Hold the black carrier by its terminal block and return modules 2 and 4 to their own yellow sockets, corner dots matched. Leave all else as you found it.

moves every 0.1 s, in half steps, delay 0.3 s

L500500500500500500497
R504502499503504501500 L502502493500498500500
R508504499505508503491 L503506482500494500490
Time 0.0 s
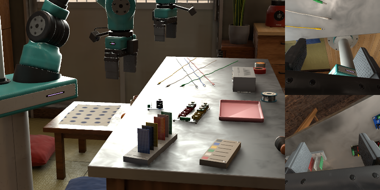C515 R484571584501600500545500589094 L521560687500600500455500411094

R520508498512516505500 L507512464500486500500
R531512499519528507484 L511516442500478500489
R543518497524536509500 L517524421500472500500
R549518497529542512491 L518528410500468500487
R553520496531546513500 L519530402500466500500
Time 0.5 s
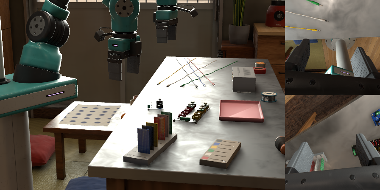C515 R489573583498600509556494583076 L522562679500600500464500407073

R555520495533548512491 L521528401500464500486
R554520498533546511500 L520530405498464501500
R551522496531546511492 L518532410498466501488
R551522496531548511500 L518532410499464498500
R551522494533548511500 L518534412499464498497
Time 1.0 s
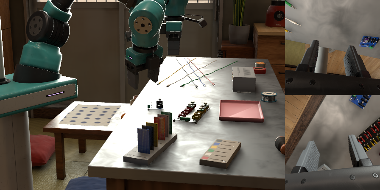C515 R503578582497592538586483549059 L528570654500600500496500400048

R555526495533546511500 L517542409500466500500
R559534494533546512495 L519550402500466500497
R559538494533546512500 L519554402498466501500
R554538493531546511500 L518554410497466499500
R546534494526542509500 L516550426499470498500
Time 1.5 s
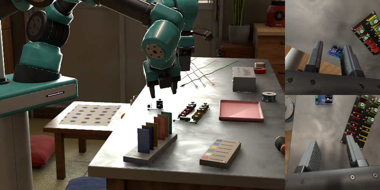C515 R518585581509577563599486502046 L533581629500600501529501404034

R536528495521534508500 L512540439500476500500
R528520495516524505500 L509530457498482501500
R518512496511516503497 L506518473497488499497
R510506497506508500497 L504508486499494498497
R504502499502504499497 L501504496
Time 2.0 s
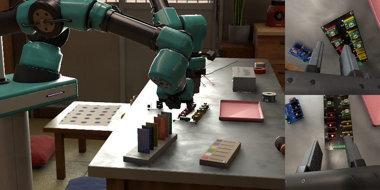C515 R529593580527563573594499467046 L537593610500600500553500415034

hold
L500500500
hold
hold
hold
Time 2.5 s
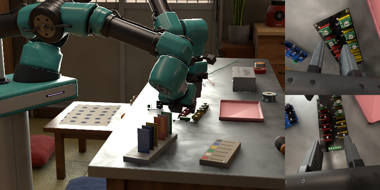C515 R530594579530561574593500463043 L537594608500600500555500416031

hold
R501510502 L500502500500490500500
R501518504501498502496 L500506500500478500497
R503528503 L498514501500460500500
R503530503500500500496 L498520501500444500500
R501522502 L498520501500440500500
R501514502500500500462 L500518500500444500500
R500508500 L500514500500460500500
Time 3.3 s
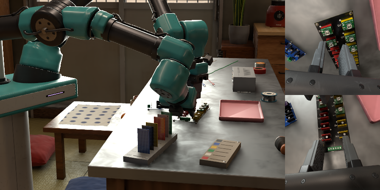C515 R531598580529561574593501464038 L537596608500600500572500431028

L500510500500476500500
R500506500498500501500
R500512500496500501500
R501514502 L500500500500500500500
R501516502
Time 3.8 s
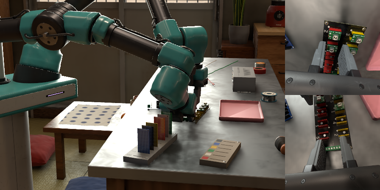C515 R531601580529561574593500463029 L537600608500600500593500463028

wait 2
L500504500
L500508500
L502510499
L502508499
hold
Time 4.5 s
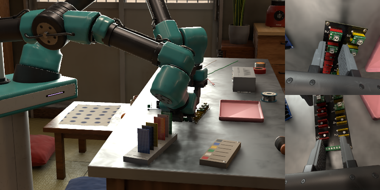C515 R531601580529561574593500464029 L537601608500600500593500463028

L500502500
L499500498500500500472
hold
hold
hold
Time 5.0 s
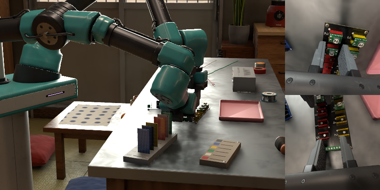C515 R531601580529561574593500464029 L537602608500600500593500463026

hold
hold
L501500502496500493500
L501496502494500489500
L501496502499500498500
L500498500506500511500
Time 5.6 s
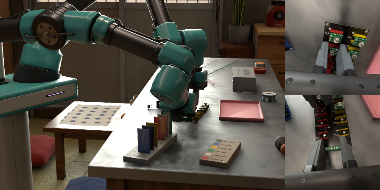C515 R531601580529561574593500464029 L537602608503600498593496463019

L502500499507500517500
R501516502 L500500500505500517500
L500498500501500504500
L501500502496500489500
L501498502494500481500
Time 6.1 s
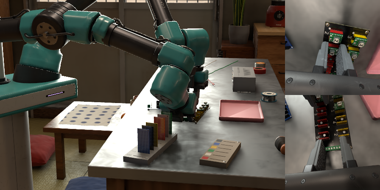C515 R531601580529561573593500463029 L537601608495600502593505463019

L501498502495500483500
L500498500499500496500
L500500500504500511500
L500498500506500519500
L500498500508500518500
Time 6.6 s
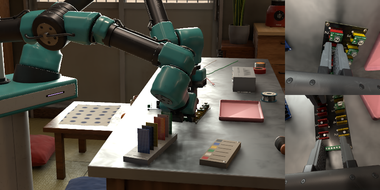C515 R531601580529561574593500464029 L537601608505600498593495463008

L502500499501500504500
L502500499496500487500
L500498500493500479500
L500498500492500482500
L500498500497500497500
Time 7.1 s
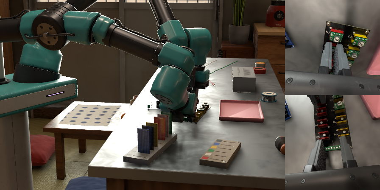C515 R531601580529561573593500463029 L537601608498600501593502463007

L500498500504500513500
L500498500509500520500
L500498500509500520500
L500498500501500504500
L500498500496500489500
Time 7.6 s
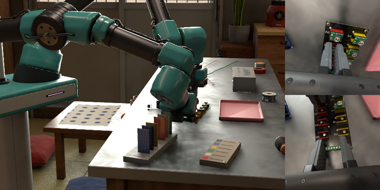C515 R531601580529561573593500463029 L537600608497600501593503463007

L500496500496500489500
R499514503 L500494500498500494500
hold
hold
R499514503
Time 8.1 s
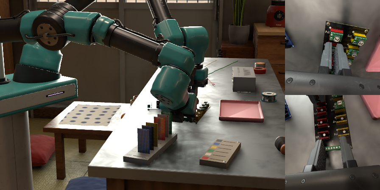C515 R531601580529561573593500464029 L537600608500600500593501463007

hold
hold
L500502500
L500506500
hold
L500506500500500500521
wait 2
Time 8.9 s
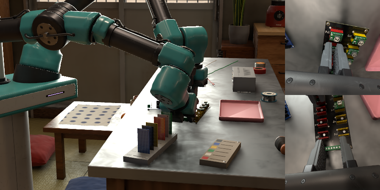C515 R531601580529562573593500463029 L537600608500600500593500463007

hold
hold
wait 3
L502504499
L503506501
R498516501 L503506501
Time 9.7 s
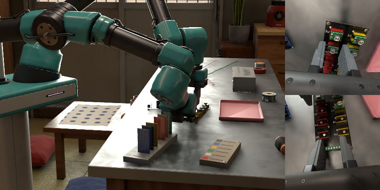C515 R531601580529561573593500463029 L537601608500600500593500463028

L502506499
L500504500500500500471
L500500500
hold
hold
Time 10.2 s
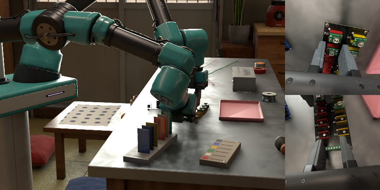C515 R531601580529561573593500463029 L537602608500600500593500463027

R498516501497500503500
hold
hold
L502500499498500492500
L502498499494500487500
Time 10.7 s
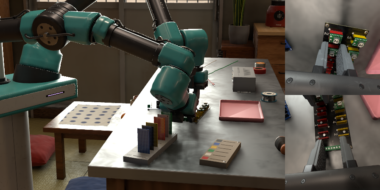C515 R531601580529562573593500463029 L537602608500600500593500463019

L500496500497500497500
L500498500504500511500
L499500498508500518500
L499500498507500517500
L499498498501500502500
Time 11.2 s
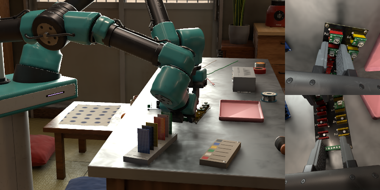C515 R531601580529562573593500463029 L537601608501600499593499463019

L500500500494500489500
R499514503 L500500500492500482500
L500498500495498483500
L500498500499500498500
L500498500504500513500
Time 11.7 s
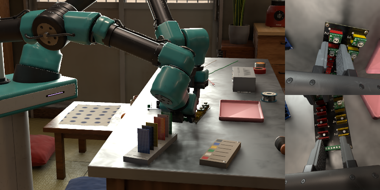C515 R531601580529562573593500463029 L537601608502600499593497463019

L502500499506500519500
L500500500507500517500
L500498500501500504500
L500498500496500489500
L500500500493500479500
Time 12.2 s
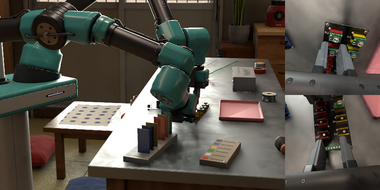C515 R531601580529562573593500463029 L537601608495600502593506463019

L500500500492500482500
L502498499497500497500
L502496499504500511500
L500496500506500511500
hold
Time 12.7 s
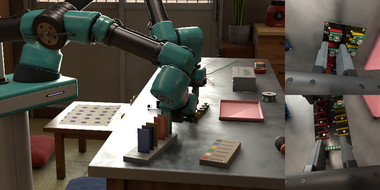C515 R531601580529562573593500463029 L537600608505600498593495463019

L499498498501500502500
L500500500
hold
hold
L501494497500512500500
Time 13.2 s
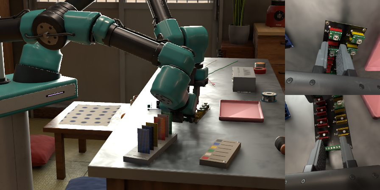C515 R531601580529562573593500463029 L537600608500600500593500463019

L502488493500528500500
L503486489500552500500
L503488484500574500500
L505494482500586500500
L505498482500592500500
L505500482498594501500
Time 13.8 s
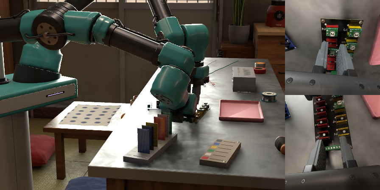C515 R531601580529562573593500463029 L537597607500600500578500438019

L503500482498594501500
L505500482500596500500
L505500482500594500500
L505500482500594500500
L505500482499596498500
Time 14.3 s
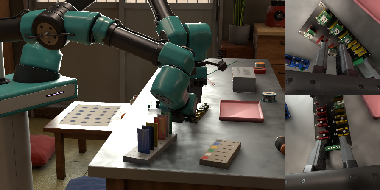C515 R531601580529562573593500463029 L538597602499600500503500400019

L505502482499594498500
L503502482500594500500
L503500482500596500500
L505500484500594500500
L504502486500590500500
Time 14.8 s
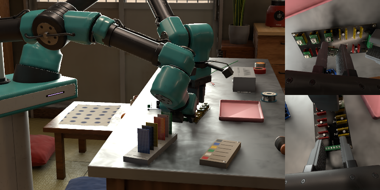C515 R531601580529562573593500463029 L540597597500600501424500435019

L504502486500584500500
L503506484500570500500
L504512486500554500500
L501514489500536500500
L500512494500520500500
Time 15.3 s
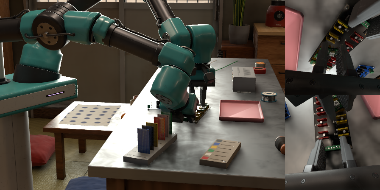C515 R531601580529562573593500463029 L541597593500600501401500513019

L501508497500510500500
L502504499
hold
hold
L499500498500502500500
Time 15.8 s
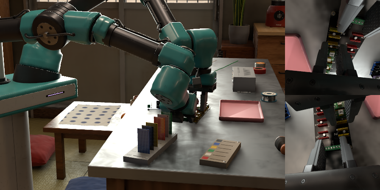C515 R531601580529562573593500463029 L541600591500600501407500537019

L499502498
L501504497
L502504499
L500506500
L500508500
L500510500
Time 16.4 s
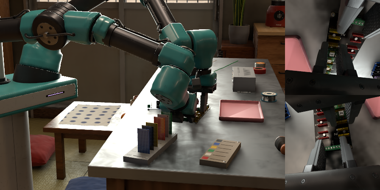C515 R531601580529562573593500463029 L541600590500600501407500537019

L500512500
L500514500
L500518500
L500522500
L500524500
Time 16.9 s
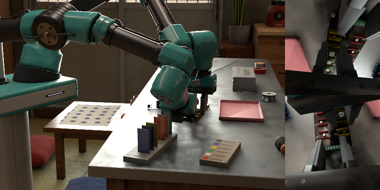C515 R531601580529562573593500463029 L541601590500600501407500537019

L500524500
L500524500
hold
hold
L500512500
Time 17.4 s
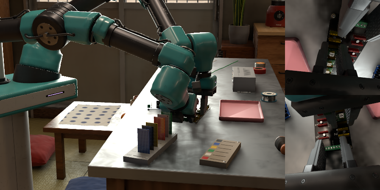C515 R531601580529562573593500463029 L541602590500600501407500537019

L500504500500500500510
L500502500
hold
hold
L500498500
L501490502
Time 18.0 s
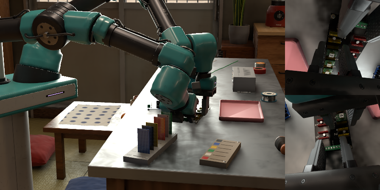C515 R531601580529562573593500463029 L541603590500600501407500537029

L500480506
L499472517
L500470532
L497480551496500501500
L495492563489500506500
L493498557473500513500
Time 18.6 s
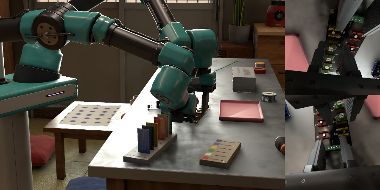C515 R531601580529562573593500463029 L541598593501600500407500537029

L492500547454500521500
L495502537452500520500
L496506528462500514500
L498510520476500510500
L500512513
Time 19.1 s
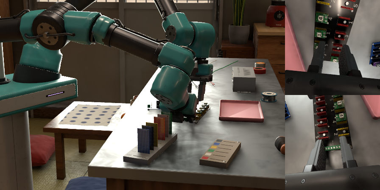C515 R531601580529562573593500463029 L539597608490597476407500537029

L499510504
hold
L500502500
L500502500
hold
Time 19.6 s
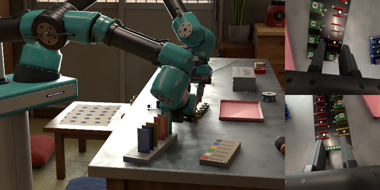C515 R531601580529562573593500463029 L538599611485591462407500537029

hold
hold
L500504500
L498508501
L498510501
L500508500
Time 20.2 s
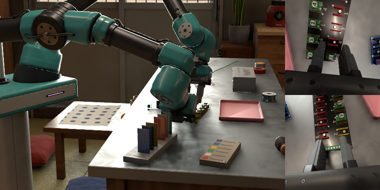C515 R531601580529562573593500463029 L538599611485591462407500537029

hold
hold
L500500500500500500470
hold
hold
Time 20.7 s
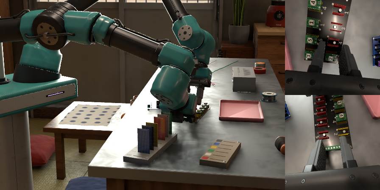C515 R531601580529562573593500463029 L538601611485591462407500537029

hold
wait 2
L500498500502500508500
L500496500504500513500
L500498500501500504500
L500498500497500490500
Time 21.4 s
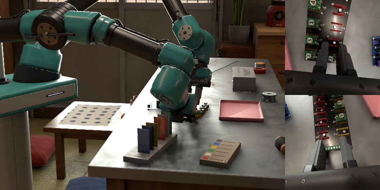C515 R531601580529562573593500463029 L538601611484591462407499537019

L500498500493500483500
L500498500493500483500
L500498500499500496500
L502498499506500511500
L502500499508500518500
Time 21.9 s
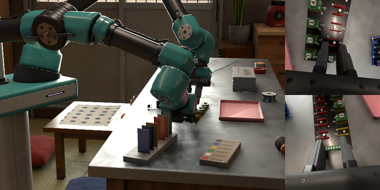C515 R531601580529562573593500463029 L538600611488591460407503537019

L500500500505500517500
L500498500501500504500
L500498500496500489500
L498498501492500482500
L498498501492500482500
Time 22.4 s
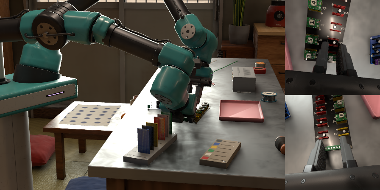C515 R531601580529562573593500463029 L538600611480591464407494537019

L500498500499500496500
L502498499506500513500
L502500499509500520500
L502500499506500519500
L500500500501500504500
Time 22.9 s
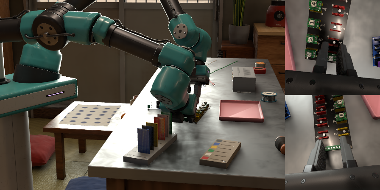C515 R531601580529562573593500463029 L538599611488591461407503537019

L500500500496500487500
L498498501491500478500
L500498500491500480500
L500496500499500496500
L502496499506500513500
